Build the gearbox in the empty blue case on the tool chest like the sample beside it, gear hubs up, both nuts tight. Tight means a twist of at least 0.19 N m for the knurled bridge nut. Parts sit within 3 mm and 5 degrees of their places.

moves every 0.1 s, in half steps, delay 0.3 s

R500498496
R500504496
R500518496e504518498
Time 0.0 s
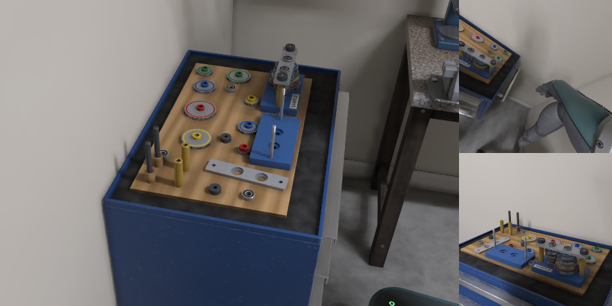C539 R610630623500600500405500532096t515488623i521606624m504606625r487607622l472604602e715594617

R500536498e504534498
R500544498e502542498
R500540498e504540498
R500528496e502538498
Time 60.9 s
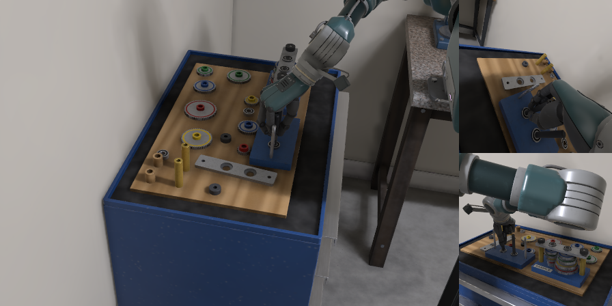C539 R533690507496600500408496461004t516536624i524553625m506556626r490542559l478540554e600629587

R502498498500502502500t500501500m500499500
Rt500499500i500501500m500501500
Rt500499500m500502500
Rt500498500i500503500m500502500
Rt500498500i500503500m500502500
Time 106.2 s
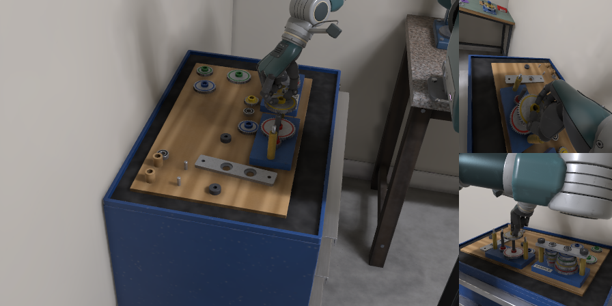C539 R535679521511598483417499444007t519531607i518562609m506545562r490543556l478542550e614619592

R502530498
R502514498
hold
hold
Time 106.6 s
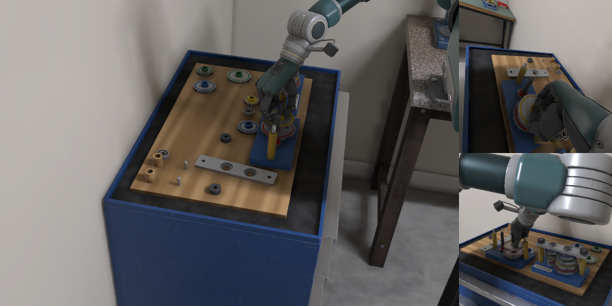C539 R535691521511598483417499444007t519531607i518562609m506545562r490543556l478542550e612621591

R502498496t500517490i503483489
R502496496t500506497i501493497
Rt500499500i499500500
Rt502498500i496501500
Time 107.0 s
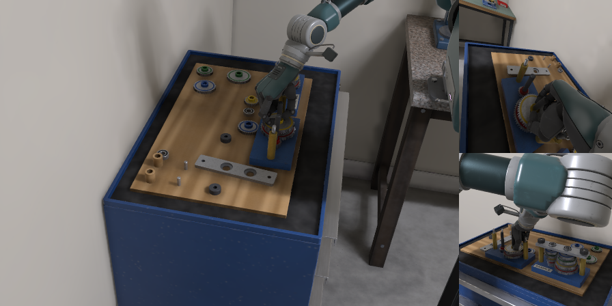C539 R535694521511598483417499444007t519531607i518562609m506545562r490543556l478542550e612622591

Rt501497500i499502499
Rt500497500i499503499
Rt500495500i499506499m500499502r500499501l500499501
Rt499497500i499504500m500499506r500499502l501497503
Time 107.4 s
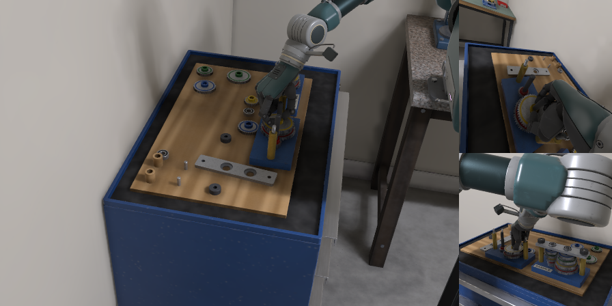C539 R535693521511598483417499444008t518531607i518563609m506545562r490543556l478542550e612622591

Rt499500500i500501500r500498506l500499504
R502482496t499499500i500501500m500500506r500499504l500499503
R502458496m500500506r500499507l500500506
R500430496
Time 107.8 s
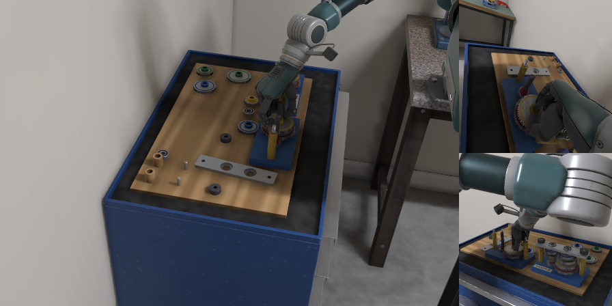C539 R535693521511598483417499444015t518526607i517568608m506544565r490542557l478541551e612622591

R500414500m500500504r500499504
R490426527500490500500
R473456566500478500500r500500501l501500501
R461486594498470500500
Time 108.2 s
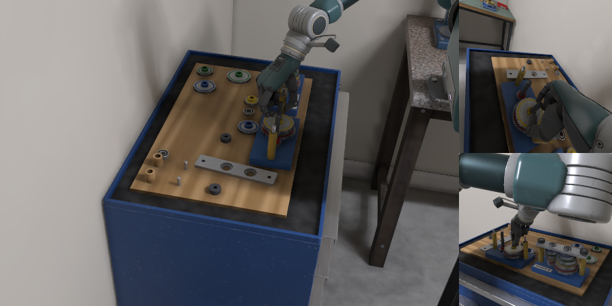C539 R535686521511598483417499444016t518525607i517569608m506544572r490541564l478539558e613620591

R459506603498468500500
R461524602500468502500
R463538598500468502500
R470560580500472502500e453526487
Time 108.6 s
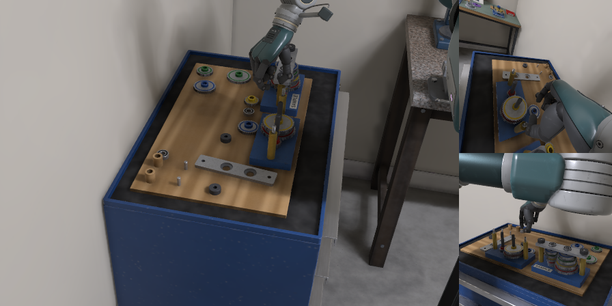C539 R531675533512598484425499434016t518525607i517569608m506544574r490540566l479539559e615617592

R478582561500480502500e453528485
R489582537502488500500e465530486
R497564516502494500500
R502538502
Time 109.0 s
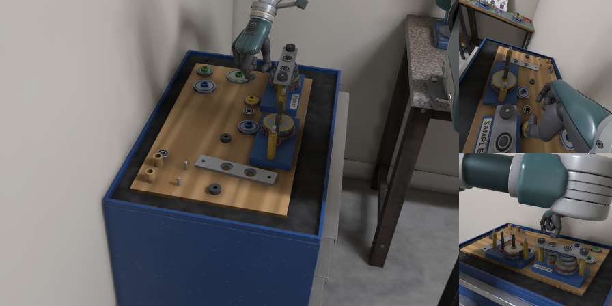C539 R523683553515598486441497420016t517525607i517569608m506544574r490540566l479539559e607621590

hold
hold
hold
R500512498
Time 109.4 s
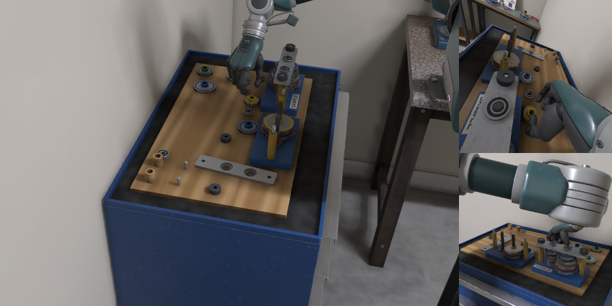C539 R521697559515598486445497416016t517525607i517569608m506544574r490540566l479539559e602626588

R498526498
R500530496
R502524498t500503500i501496500
R502514498t500505500i501494500
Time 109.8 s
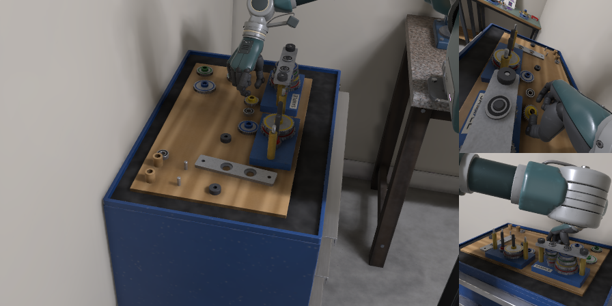C539 R521698559515598487445497416016t517525607i517569608m506544574r490540566l479539559e602627588

hold
R500500496t500503500i500494500
Ri500494500
Rt500499500i500499499
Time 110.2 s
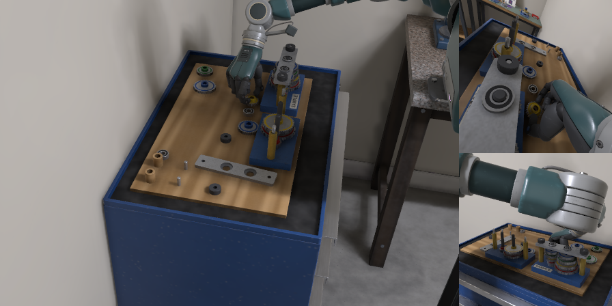C539 R521704559515598487445497416013t518527607i518566608m506544574r490540566l479539559e600629587

Rt501506497i502492495m500500499r500500499l500500499
Rt501515492i503485490m500500497r500500497l500500497
Rt502521489i504480487
R502496498m500500497r500500497
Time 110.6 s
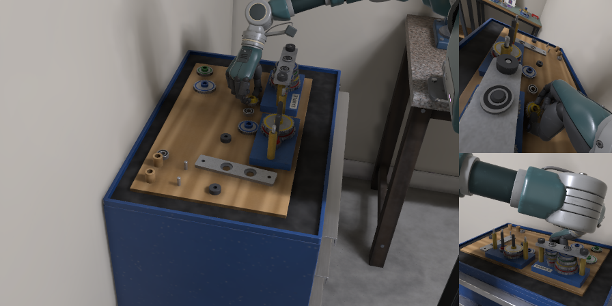C539 R520704559515598487445497416009t518529607i518562609m506544574r490540566l479539559e600629586

R502488498t502522488i505478486m500500497r500500497l501500498
R502476496t502522487m500500497l501501498
R503456488500502502500m500500497r500500497l501501498
R504436478500506502500t502523486m500500497r500500497l500500498
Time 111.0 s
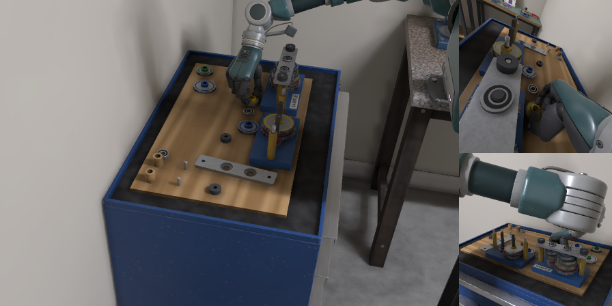C539 R521704559515598487445497416007t518530607i518561608m506544571r490540563l479539557e600629586

R507422454500512500500
R511420431500520500500i505478485m500500497r500501497l500500498e527462514
R512430409500526500500
R513444399500530500500m500500497l500501498
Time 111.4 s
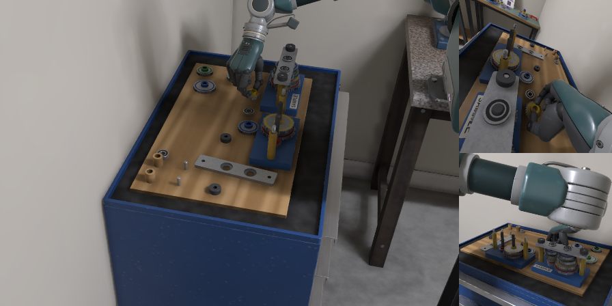C539 R521696557514598487444497417007t518531607i518561608m506544567r490540560l479540554e603626588

R516458391500532500500
R516464387498532500500m500501498r499501499l500501499
R516470387498532500500
R513476393498532500500
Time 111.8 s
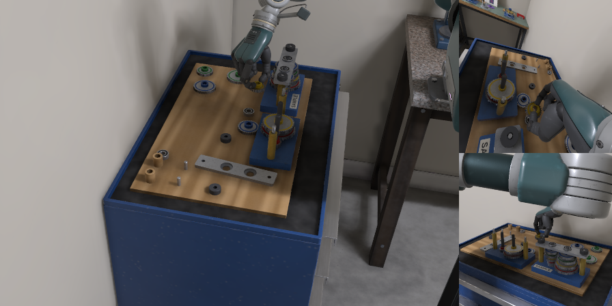C539 R523682540512598485431497428007t518531607i518561609m506544564r490541557l479540552e608619590

R512482415498526502500e474494494
R508488440498520502500e478494494
R506492468r500501499e490500497
hold
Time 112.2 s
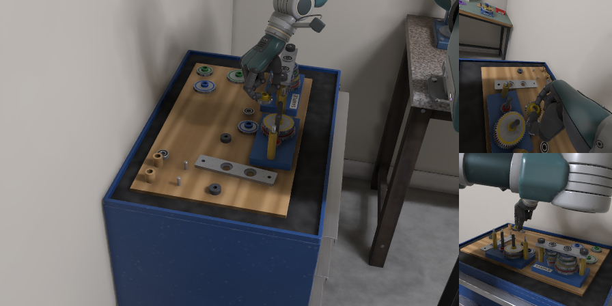C539 R526675518509598482416497445007t518531607i518561609m506545563r490542556l478541551e605618590

hold
hold
hold
R500500496
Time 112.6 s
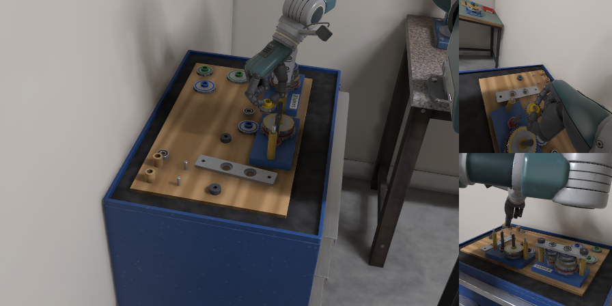C539 R527674510506598480412496453007t518531607i518561609m506545562r490543556l478541551e602618589

R511502493502500498500
R527506488502500494500
R535510484501500492500
R531514484500500494500
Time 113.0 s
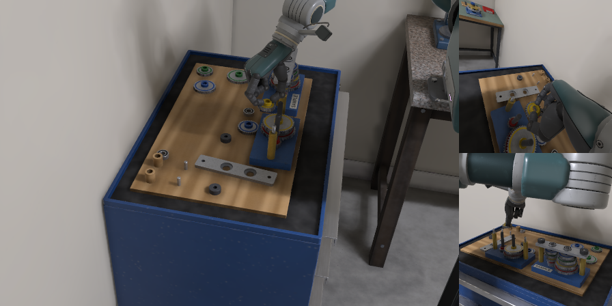C539 R526674510506598480412496453007t518531607i518561609m506545562r490543556l478541551e602618589

R521518489500500496500
R511520493
R504516496
hold
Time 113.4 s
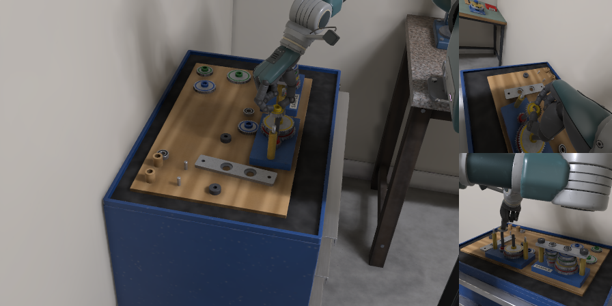C539 R533676508511598481412501453007t518531607i518561609m506545562r490543556l478541551e603619589

hold
hold
R500518498
R500538498
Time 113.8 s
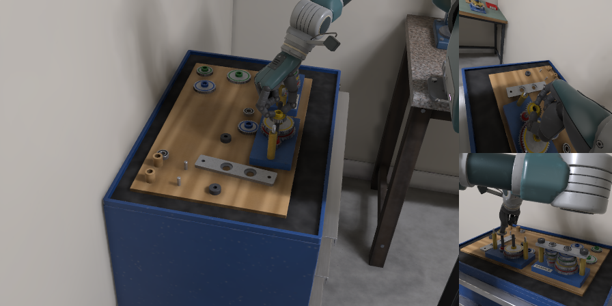C539 R533679507511598481412501453007t518531607i518561609m506545562r490543556l478541551e603620589

R500554496
R498556496
R500548496
R502532498
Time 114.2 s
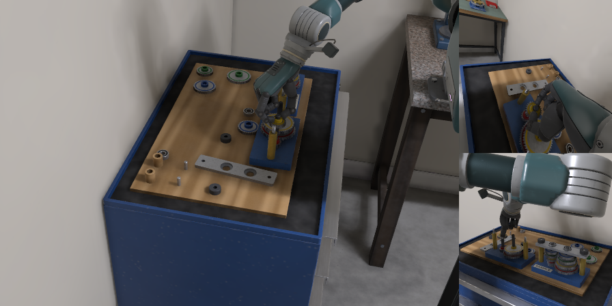C539 R533684507511598481412501453007t518531607i518561609m506545562r490543556l478541551e603621589

R502516496
hold
hold
hold
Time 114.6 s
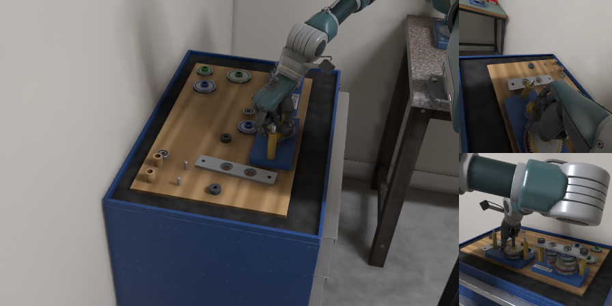C539 R532693507512597481412501453007t518531607i518561609m506545562r490543556l478541551e602626588

R502498498t500512494i502488494
Rt499500500i500499500
Rt500499500i500501500
R500498496t501498500i500502500
Rt501497500i500502499
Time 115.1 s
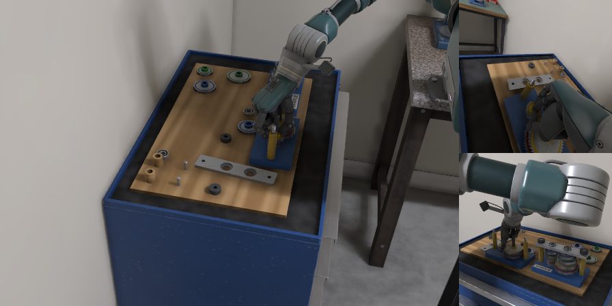C539 R533694507511598481412501453007t518531607i518561609m506545562r490543556l478541551e602626588

Rt500496500i500503499
Rt499495500i499505499m500499504r500500503l500500502
R502496498t499499499i500503500m500498507r500499504l500499503
R502476498t499498499i499504500m500498508r500498507l501498506
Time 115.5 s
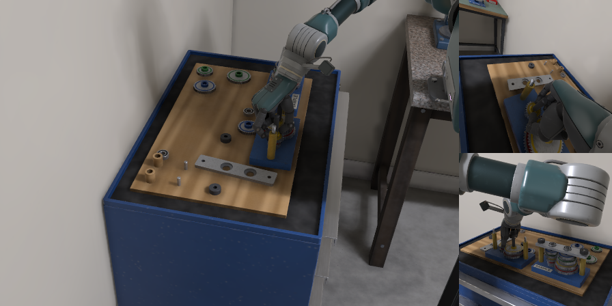C539 R532693507511598481412501453011t518528607i518563608m506545562r490543556l478541551e601626588

R502454498i500502500m500499507l501498505
R502430496t500499500m500500505r500500504l500500503e507468509
R500416500m500501503r500500502l500500502e507460509
R497412516r500500502l500500502
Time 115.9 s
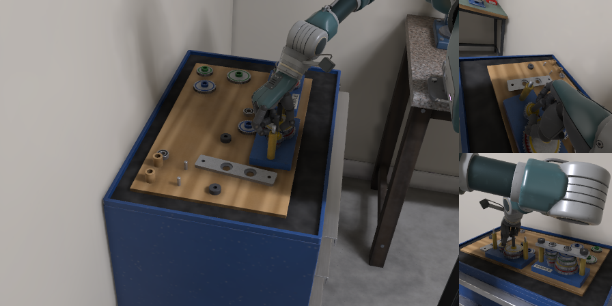C539 R532692507511598481412501453015t517525607i517567608m506543569r490541560l478540554e602625588

R491424539
R485456571r500500502
R480490593r500499501
R477516603500500502500
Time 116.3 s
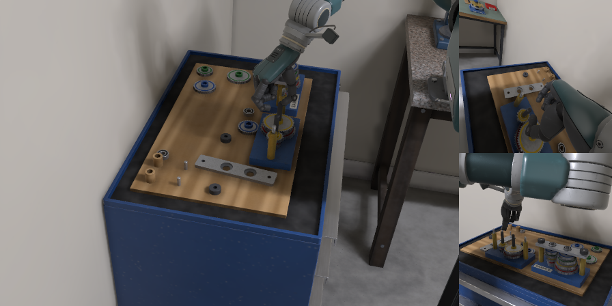C539 R532674510511598481412501453017t517524607i517569608m506544574r490541565l478539559e604618590

R477530601
R477536599
R477536599
R477536599502500502500
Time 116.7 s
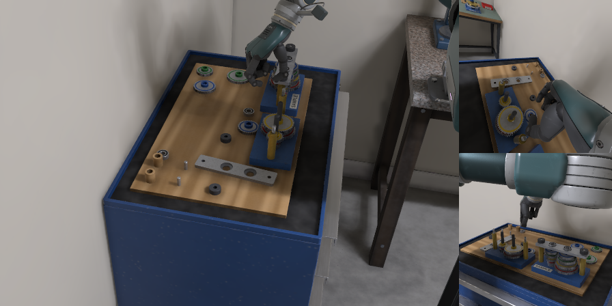C539 R527672529510598481412500453017t517524607i517569608m506544574r490540566l478539559e612615592

R479536599
R479534599
R477534599500498502500e480508497
R477536599e474514494
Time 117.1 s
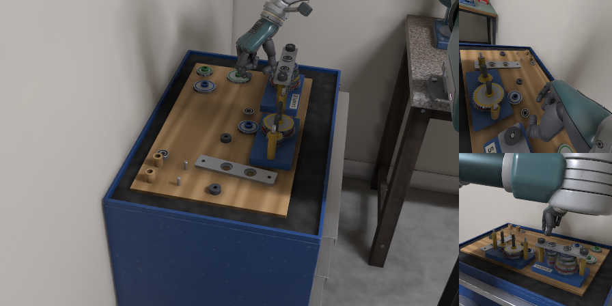C539 R522680551510598481412500453017t517524607i517569608m506544574r490540566l478539559e615616592

R477534599502500502500e468520492
R480538593502500502500
R482538585
R488538561
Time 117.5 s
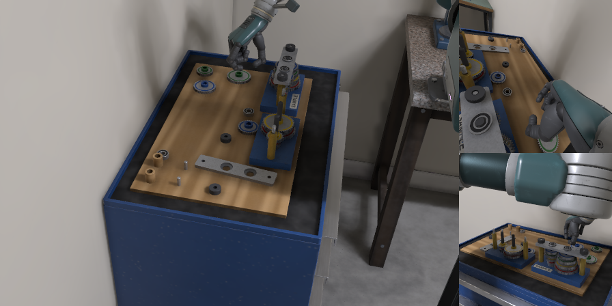C539 R518687570509598480412498452017t517524607i517569608m506544574r490540566l478539559e612619591

R493532538
R499520514
hold
hold
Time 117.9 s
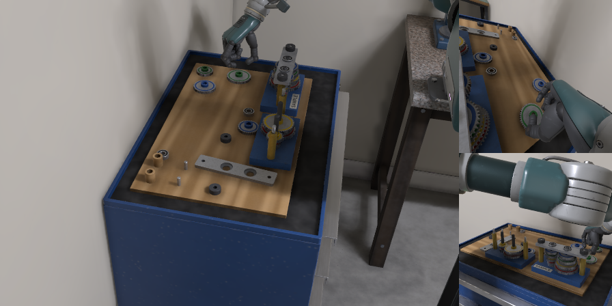C539 R513696588508598480412498452017t517524607i517569608m506544574r490540566l478539559e605624589

hold
R498512498500500502500
R496526498
R498530496
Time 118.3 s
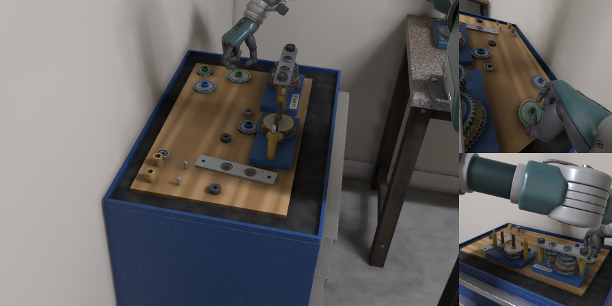C539 R513698589508598481412498452017t517524607i517569608m506544574r490540566l478539559e603626588

R500524496t500503500i500497500
R502514498t500505500i500495500
Ri500495500
R502500496i501495500
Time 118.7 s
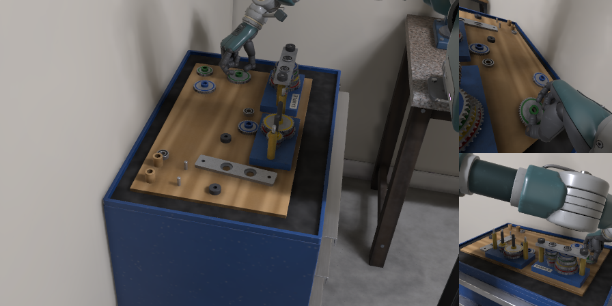C539 R512703590507598481412497452017t517524607i517569608m506544574r490540566l478539559e601628587

Rt500502500i501495500
Ri500499500
Rt500502500
Rt500503498i501495497
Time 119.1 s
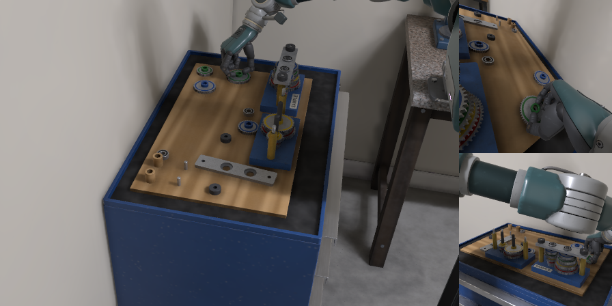C539 R512704590507598481412497453010t517529607i518564608m506544574r490540566l478539559e601629586

Rt501511495i503486493m500500498r500501498l501500498
Rt502518490i504479487m500500497r500500497
Rt502520489i504479487m500500497l501500497
R502496496t503522488i504478486m500500497r500500497
R502488496t502518491i503481489m500500497r500500497l501500498
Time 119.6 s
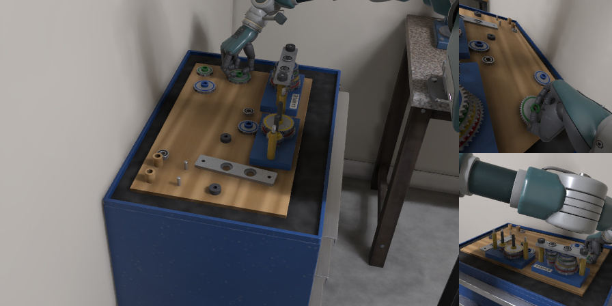C539 R512704590507598481412497453007t517531606i518562608m506544573r490540566l479539559e600630586

R502478496t502514493i503485492m500500497l500500498
R503460492t501511494i503487493m500500497r500500497l500500498
R505444484t501514493i502485492m500500497l500500498
R508428464t501511494i498488492m500500497r500501497l500501498e531462514
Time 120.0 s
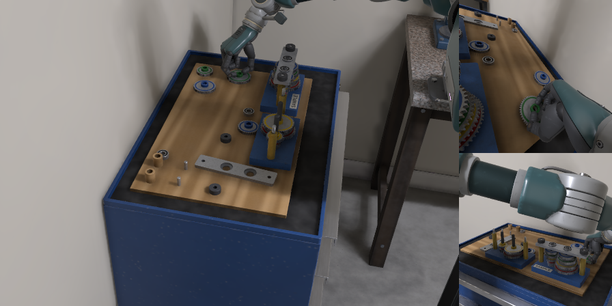C539 R512704590507598481412497452007t518531607i518561608m507544570r490540562l479539556e601629587

R514422443500502502500t502513493i500485491m500500497r500501497l500501498e535458518
R519430421t502516491i501483489l500501498
R522444409t502518490i502481488m500501498r500501498
R523458401t502520489i501480486l500501499
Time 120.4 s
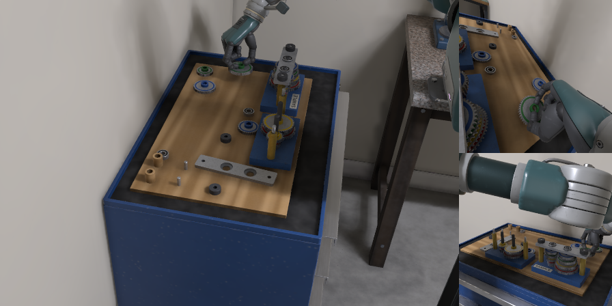C539 R513694586507598481412497453007t518531607i520561609m507544566r490540559l479540553e605624589

R521466399t503522487i503478484r499502499
R523474395
R523478393
R525480393t502522486
